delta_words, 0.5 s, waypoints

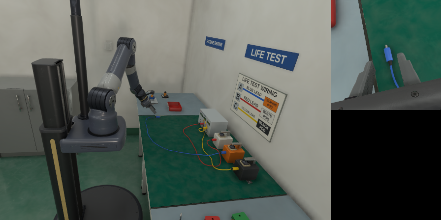R -36 605 1345, 63 77 11, 18 0 -98, 40. Base. Camera 665, 3 40 91, 100 -8 0

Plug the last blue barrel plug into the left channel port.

R right 4 down 7 tipaway 0 B500500500
